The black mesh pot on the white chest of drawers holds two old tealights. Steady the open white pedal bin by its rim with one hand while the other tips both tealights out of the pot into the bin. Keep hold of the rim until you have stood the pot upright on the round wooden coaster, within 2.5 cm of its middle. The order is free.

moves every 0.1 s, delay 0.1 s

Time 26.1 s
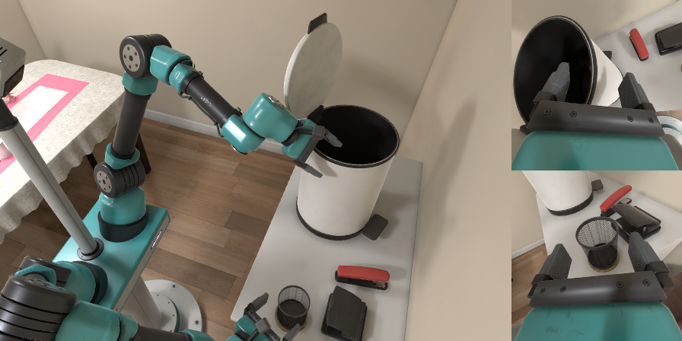C547 R514720334570519569570500428094 L545664407578560483445553436084

R481478482 L473478486
R488486488 L468478478
R494492494 L468481475
L474486476
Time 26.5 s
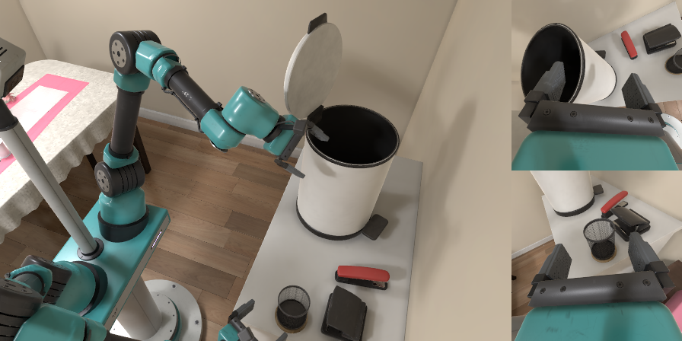C547 R506711327570520569570500429094 L532654400578560483445554436094

L482491480
L488495486
L493498492
hold
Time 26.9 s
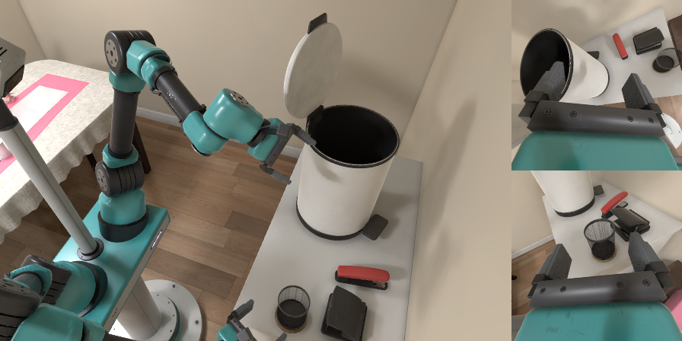C547 R506711327570520569570500429094 L525651392578560483445554436094

hold
hold
hold
hold
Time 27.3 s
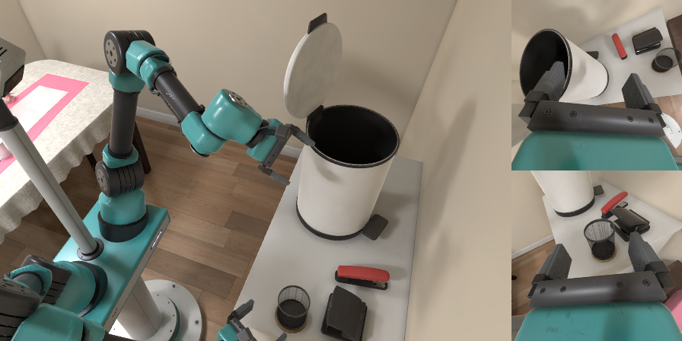C547 R506711327570520569570500429094 L525651392578560483445554436094

hold
hold
hold
hold
